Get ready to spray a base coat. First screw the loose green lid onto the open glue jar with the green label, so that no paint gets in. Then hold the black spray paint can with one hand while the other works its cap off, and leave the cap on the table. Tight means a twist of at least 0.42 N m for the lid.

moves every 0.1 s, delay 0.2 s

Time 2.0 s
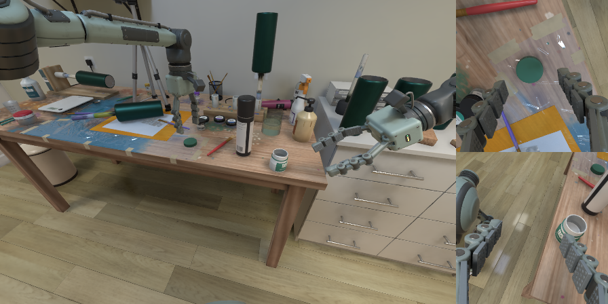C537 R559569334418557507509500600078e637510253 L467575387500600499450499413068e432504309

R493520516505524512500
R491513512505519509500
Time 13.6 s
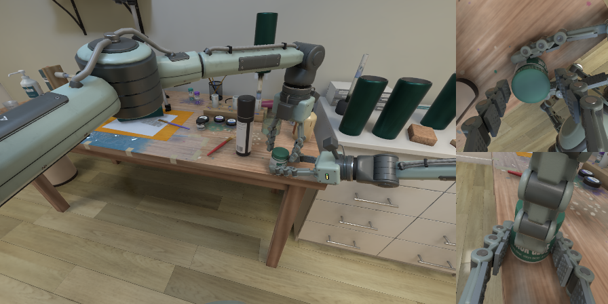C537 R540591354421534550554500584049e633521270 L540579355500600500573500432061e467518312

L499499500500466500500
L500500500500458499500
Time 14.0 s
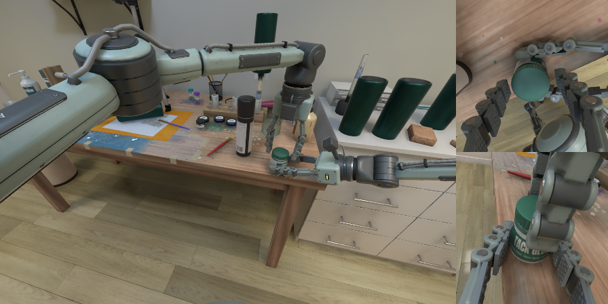C537 R540591354421534550554500584049e633521270 L540578355500600500591500459061e467517312

L500499500500454500500
L500500500500454499500e500495499
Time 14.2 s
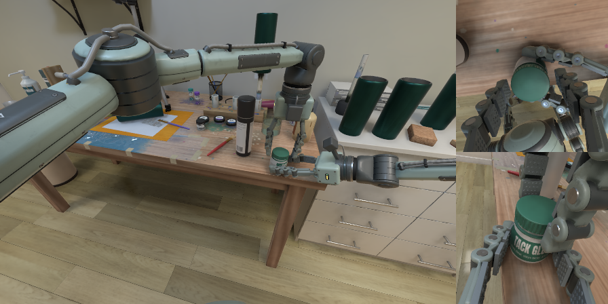C537 R540591354421534550554500584049e633521270 L540579355500600500600500492061e467516311

L500500500500454499500
L500499500500455500500
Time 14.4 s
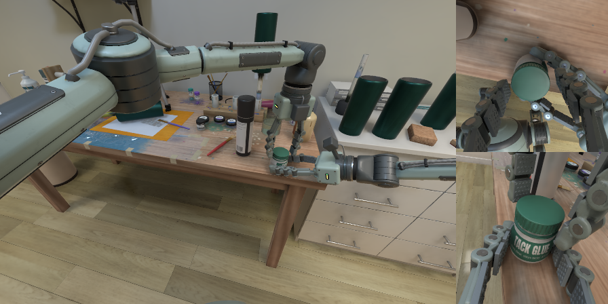C537 R540591354421534550554500584049e633521270 L540578355500600500596500527061e467516311

L499500500500455500500
L499501500501457500500e500495499
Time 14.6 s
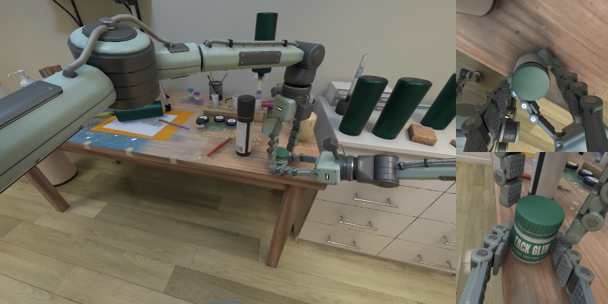C537 R540591354421534550554500584049e633521270 L540578355500600500581500559061e467514311

L500500500501465500500
L501499500500475500483
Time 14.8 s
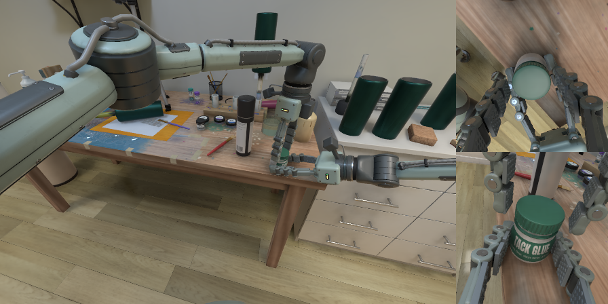C537 R540591354421534550554500584049e633521270 L540578355500600500556500583061e467514311

L500500500500487499500
L500501500500496499500
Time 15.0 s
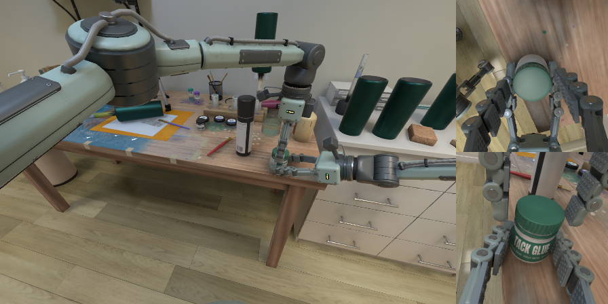C537 R540591354421534550554500584049e633521270 L540578355500600500532500595061e467513311

hold
L500500500
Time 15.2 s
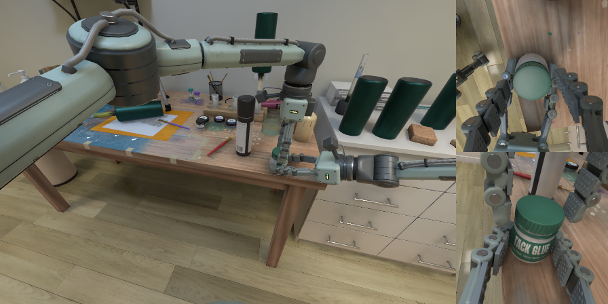C537 R540591354421534550554500584049e633521270 L540578355500600500520500598061e467513311

hold
L500500500500502501494
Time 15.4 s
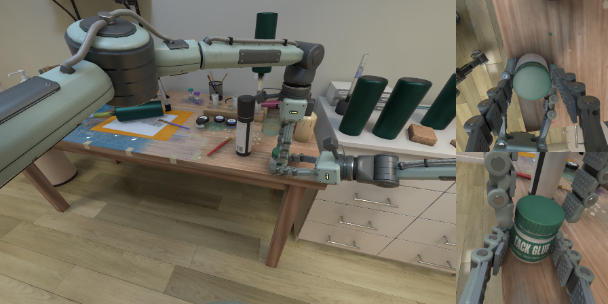C537 R540591354421534550554500584049e633521270 L540578355500600500520500598053e467513311

L500500500500511501500
L500500500500521500500
